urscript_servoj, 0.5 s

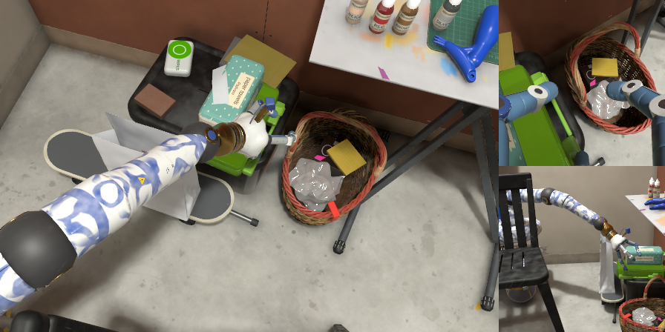R joints 37 80 20 43 -82 16 -171, 762 -437 382, 62 -49 -61, -78 -48 -40, 86, tips 0 -36 146, 31 18 147, -70 41 147. Torso joints 89. Camera 263 -457 1241, 42 6 -91, 26 -96 6
servoj([0.6469, 1.4004, 0.3511, 0.7554, -1.4328, 0.2810, -2.9833])
rq_move(101)
set_thumb([0.000, -0.036, 0.146])
set_index([0.031, 0.018, 0.147])
set_middle([-0.070, 0.041, 0.147])
set_torso([0.089])

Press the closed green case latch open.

servoj([0.6261, 1.3931, 0.3127, 0.7741, -1.4603, 0.2694, -2.9132])
rq_move(100)
set_middle([-0.071, 0.041, 0.147])
